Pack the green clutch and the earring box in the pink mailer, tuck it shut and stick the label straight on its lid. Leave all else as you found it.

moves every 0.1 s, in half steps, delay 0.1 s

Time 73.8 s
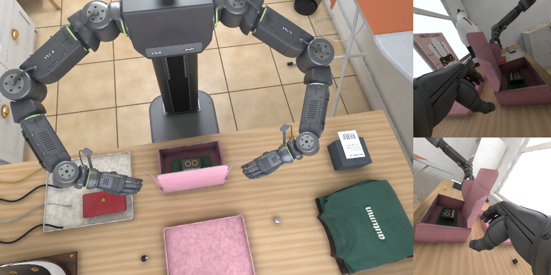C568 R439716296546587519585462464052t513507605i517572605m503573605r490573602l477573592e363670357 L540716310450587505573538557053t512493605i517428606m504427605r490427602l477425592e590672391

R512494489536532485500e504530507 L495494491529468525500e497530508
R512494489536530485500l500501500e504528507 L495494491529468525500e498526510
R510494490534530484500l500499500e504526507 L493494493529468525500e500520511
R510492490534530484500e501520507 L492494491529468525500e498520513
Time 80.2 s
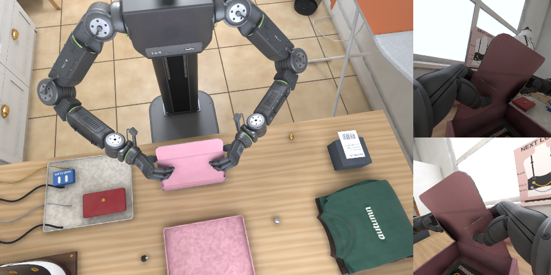C568 R471715308591541506525458413016t512522605i518552606m503551605r489555602l477547592e369701373 L507715314412541478497542591019t513480605i518448606m504449605r490445602l477452592e582701407

R497508514486500497500 L498508513484500498500
Rr500501500 Lm500500499r500501500
R499504504496502499500 L499502504
hold
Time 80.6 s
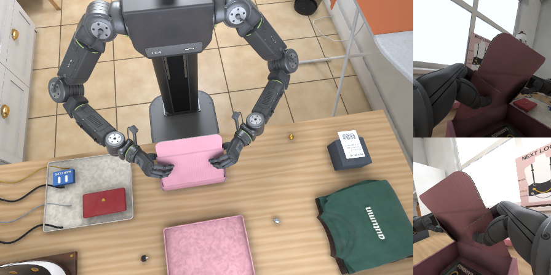C568 R470716310592540503524451416017t513522605i518552606m503551605r489555602l477547592e372709380 L507716315412540474497549587019t513480605i518448606m504448605r490446602l477452592e577708413

hold
R500502503 L500500503
R500504508492500500500 L497504508493500498500
R498510516484500498500 L495508515483500497500
R495516524473500495500e543556559 L495514524472500497500
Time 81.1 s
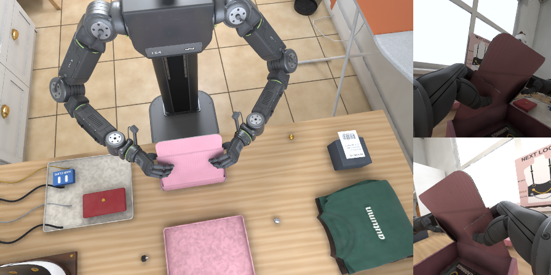C568 R470716310592540502524450417017t513522605i518552606m503551605r489556602l477547592e372710381 L507716316412540474497550587019t513480605i518448606m504448605r490447602l477452592e577709413

R495522530465500495500e559566576 L495520530465500495500
R495526532461500494500 L495526532461500494500e410568553
R494530534458500494500 L495530532458500494500e407560548
R494534531456500492500 L495532532455498493500e409552541
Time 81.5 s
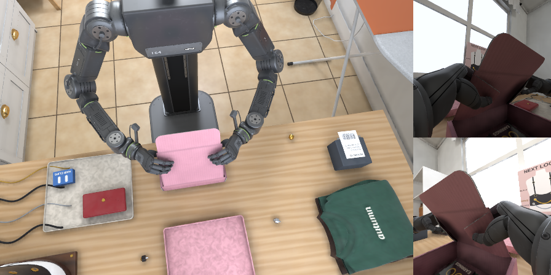C568 R470719314593537496523436427017t513522605i518552606m503551605r489556602l477547592e380720391 L506719319413538468499564577019t513480605i518448606m504448605r490447602l477452592e566719421

R495534530456502492500 L495534530456498495500e412544532
R495534527459502492500 L497534525459498495500e419534523
R495534524462502495500 L497534523463500494500
R497536520470500495500 L497534520470500495500
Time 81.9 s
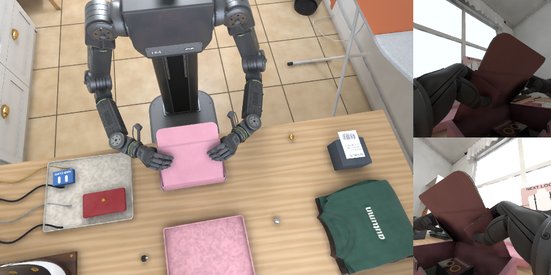C568 R469724318594532487519420444017t513522605i518552606m503551605r489556602l477547592e393728402 L505724324415531459501581559020t513480605i518448606m504448605r490447602l477452592e551727427

R497536517480500497500 L497534517480500497500
R498526513 L497526511
hold
R500506503 Li500501499r500501500
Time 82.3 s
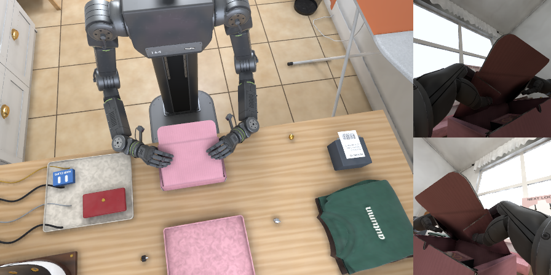C568 R468729321595527483517412456017t513521605i518551606m503551605r489556602l477549592e399730406 L505729327415527454503588548020t513480605i518449606m504448605r490447602l477452592e544729428

hold
hold
hold
R500494497504500501500t500501500i499500500m500499500l500499500 L501492499503500500500t500499500l500501500
R497486494507500502500t500501500i500501500m500499500l500499500 L504484496507500502500t500499500l499500500
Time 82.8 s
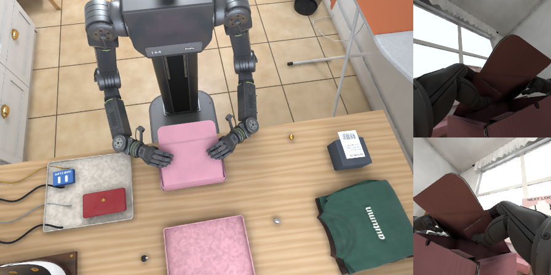C568 R468730321595527483517412456017t512521605i518551606m503551605r489556602l478549592e400730406 L505730327415527454503588547019t512481605i518449605m504448605r490448602l478451592e544729428

R482482490508500500500t500499500m500501500r500501500l500501500 L521480496507500502500t500501500i500499500m500499500r500499500l500499500
R465482487508500500500t500498500i501502500m500502500r500502500l500502500 L540480501508500503500t500502500i500498500m500498500r500497500l500498500
R447482485508500500500t500498500i500502500m500502500r500503500 L558482503507500502500t500502500i500497500m500497500r500496500l500497500
R434482483507500502500t500498499i500502499m500502499r500504500l500502500 L568482504508500500500t500502500i500497500m500496500r500496500l500497500
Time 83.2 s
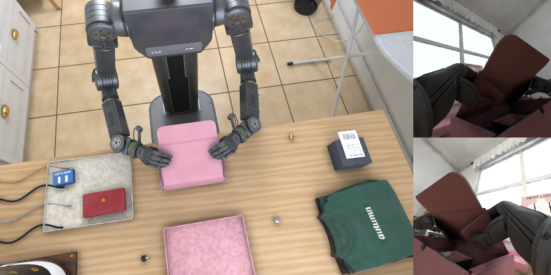C568 R466728320595528484518414453022t512519605i518554606m503554606r489557602l478551593e397729405 L508727326415528455502586551023t512483605i518447605m504447605r490447602l478450592e547729428

R424476479507500507500t500493499i499509499m500508499r500509500l499511499e438476482 L579480499507502493500t500506499i500489500m500490500r500491500l500490500e564474494
R418468473505498514500t500488499i499516498m500512498r500513500l499515500 L586478492506506486500t500511499i500483499m500487500r500488500l498480500
R433464473498496527500t500485500i499522498m500517500r500516500l499522499 L575484480500510475500t500514500i500481500m500486501r500484500l498478499
R452464479491494537500t500484500i499521498m500516500r500514500l499520497 L554492473496514465500t500516500i500482500m500484501r500486501l499480497
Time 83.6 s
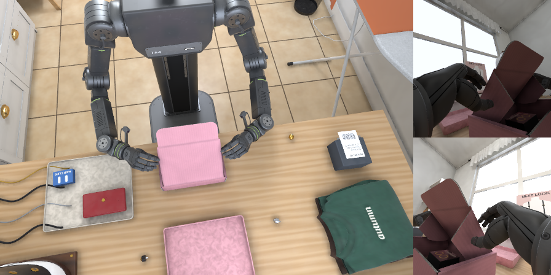C568 R455724316593532485521416449037t512513604i518563605m503561605r489565602l478560592e388726403 L520725326415533458505584554039t512489605i518437605m504438605r490438603l477440593e556725428

R472466485485494542500t501486500i500516500m500519500r500519500l500517495 L533500468491516456500t501514500i500486501m500481501r500483500l501485495
R483468488481494543500t501484497i500512500m500519499r500519498l500515493 L523504466490518455500t501514497i500488499m500481499r500485499l501489495
R490470493479494545500t501483494i501513496m500520496r500516496l500514492 L518506469487518454500t500508498i500493499m500487499r500489499l500493496
R493472493479492545500t502483492i500513493m500514495r500513494l499515490 L516508468487518454500i500495499r500492499l499494497
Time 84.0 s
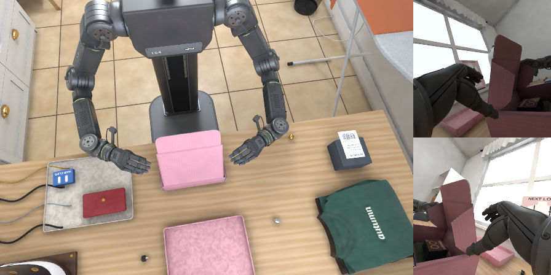C568 R448719313585551486541420455078t513494604i517587604m503583605r489587602l477581589e376718397 L527725321421549463528582550078t513507604i518416606m503417606r490418603l477418589e565719420

R494472494479492545500t499489494i500510494m500512494e443438455 L515508469485518453500
R494474494479492545500t499495497i500508495r500506496e447434454 L513506468485518453500
R494474494479492545500i500503498m500504498r500502498e453434454 L513506468488518453500
R496474493479494545500e458436454 L512508469488518453500
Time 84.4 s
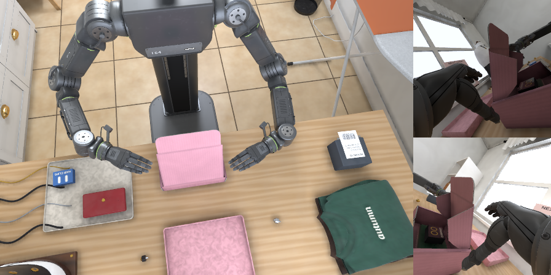C568 R447716311570569482562429466080t513478597i518600598m503600599r489600596l477593582e366709390 L530727316432565467553575539081t512511603i518412605m503411605r490410602l476413586e570715410

R497472491479494545500e467438454 L515508469488518453500
R499470493479494545500 L513508471485518453500
R504466493479494545500 L512508469485518453500
R510464493479494545500 L510508470485518453500
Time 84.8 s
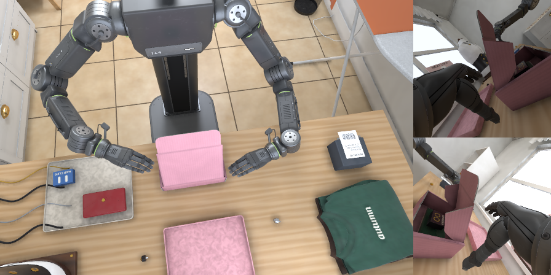C568 R446712310551582476579444476080t512479597i518600598m503601599r489601595l477594581e360698383 L533729310448579468575561528081t512511603i518412605m503411605r490410602l476412586e573709402

R519460493481494546500 L509510469487518454500
R530454491482496545500l499503498 L501512466487518454500
R555440488485502539500 L481518460487518457500
R581428486490506530500 L456524454488518462500
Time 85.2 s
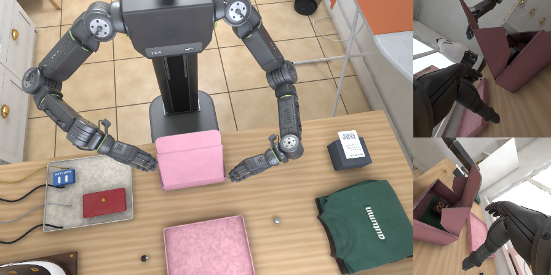C568 R447706308529590468592464485080t512478597i518600598m503601599r489601595l477594581e361692373 L535731305466588466590541515081t512511603i518412605m503411605r490410602l476412586e573705394

R605422488495512518500l500502498 L425530450488514473500
R620426492500514508500 L396534450490510487500
R630440502501514504500e609482400 L379536452493506496500e429512443
R637458512501512501500e602464410 L378536457494504500500e426512446
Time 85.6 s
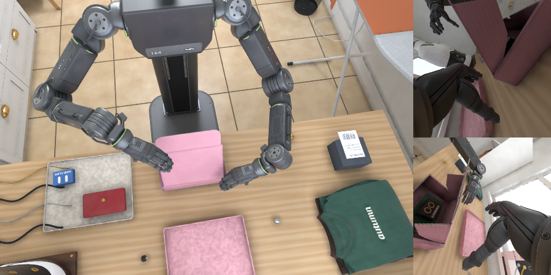C568 R462695305515592464595477481080t512478597i518600598m503601599r489601595l477596579e375692357 L525736296478590463597525505081t512511603i518412605m503410605r490410602l476412586e566704384

R637478521500510500500e593456424 L395530465494504500500e434508455
R631492527500508500500e593464438 L418522473
R608500526500506500500e583478456 L451512486496502501500
R583504523499504499500e566482470
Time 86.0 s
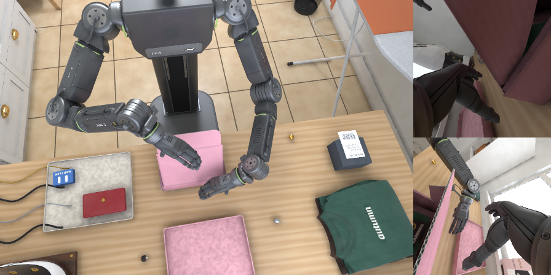C568 R484690307511592464594479474080t512478597i518600598m503601599r489601595l477596580e391686343 L507742290478589461597525501081t512511603i518412605m503410605r490410602l476412586e556706377

R551504515e537488484 L492500500
R524502510
hold
R500500503501500499500
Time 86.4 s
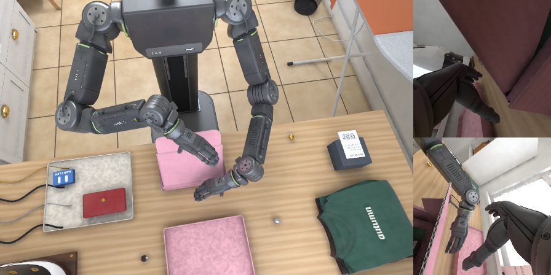C568 R495691310510592463594478472080t512478597i518600598m503601599r489601595l477596580e399683339 L504742289477589460597526501081t512511603i518412605m503410605r490410602l476412586e554706376

hold
hold
R500498503
hold
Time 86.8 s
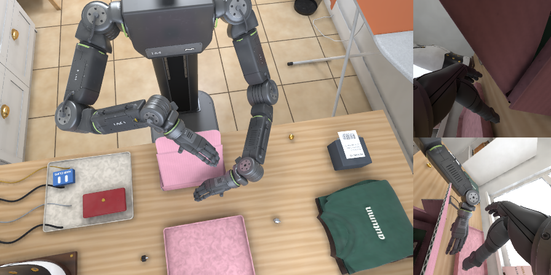C568 R495691310511592463594478472080t512478597i518600598m503601599r489601595l477596580e399683339 L504742289477589460597526501081t512511603i518412605m503410605r490410602l476412586e553706376

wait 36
R495510527
R491522551500500497500
R487532570502500493500
R486536578503498492500
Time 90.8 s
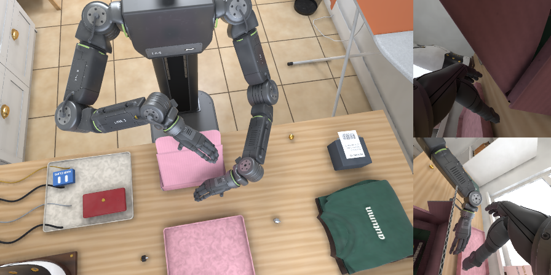C568 R494693314512592463593477472080t512478597i518600598m503601599r489601595l477596580e399685340 L504742289477589460597526501081t512511603i518412605m503410605r490410602l476412586e554706376

R486540578507492490500 L498498507493500498500
R487542576512488489500 L498500513483500497500
R487544573516484485500 L497500520470500495500
R486548572516482482500 L497500525462500495500
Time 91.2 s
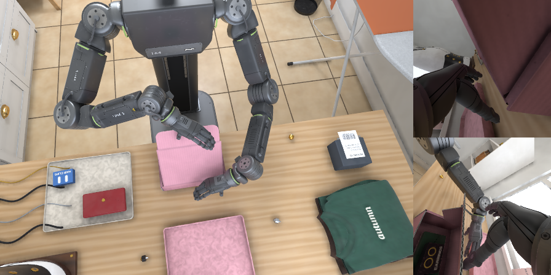C568 R492700326519593468593473475080t512479597i518600598m503601599r489601595l477596580e393691345 L504742289478587455597525499081t512511603i518412605m503410605r490410602l476412586e554707377

R486552569517482478500t501500500 L495500527459500495500
R483554566517482475500 L495502527461500494500
R483560561518482469500 L495502521468500495500
R482564556516482465500t502499500 L497502514475500497500
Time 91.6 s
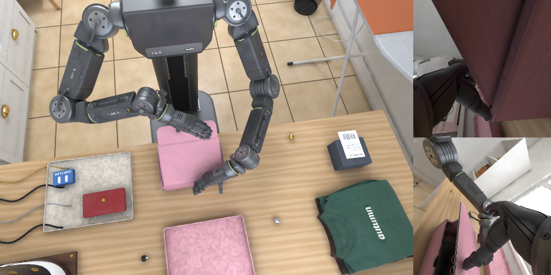C568 R490708338533592479591463482080t512479597i518600598m503601599r489601595l477596580e385698354 L504742293481576437598521494081t512511603i518412605m503410605r490410602l476412586e557712386

R482566548515482464500 L498500507484500498500
R482566539512484463500 L499500504
R485564528509490469500t502499500 Li500498499
R490560518506494475500
